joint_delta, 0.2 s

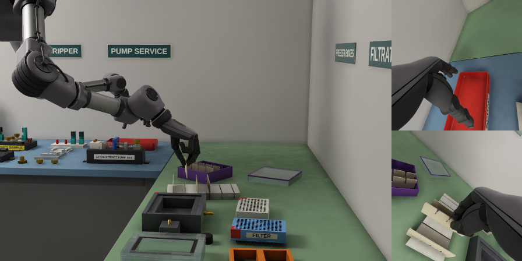R joints -27 43 102 2 -44 60, 372 -533 958, 8 -5 -100, 86 -51 9, 0, tips 15 39 124, 21 52 125, 5 52 124, -11 40 63, -27 38 57. L joints 17 -8 79 -9 -60 2, 586 209 956, 0 0 -100, -100 0 0, 96, tips 15 12 123, 26 -105 124, 5 -106 125, -16 -106 122, -40 -102 103. Torso joints 639. Base. Camera -433 -1781 1290, 55 82 -16, 83 -56 0

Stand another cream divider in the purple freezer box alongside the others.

R562470507567477357500t502513495i499494498m500495498r500500497l500500498 L501501500500500500500 B500500500
